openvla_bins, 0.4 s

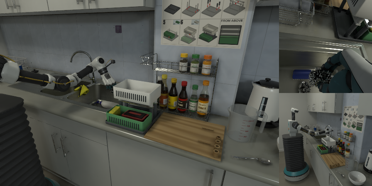R -190 -21 1290, 11 78 62, 60 45 -67, 14, tips 14 30 124, 24 58 126, 6 59 125, -10 41 57, -22 41 51. Base. Camera 1376, -1 -92 -38

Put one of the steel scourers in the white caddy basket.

170 73 76 134 123 122 1 128 124 129 129 129 128 128 128 128 127 130 128 128 129 127 128 128 128
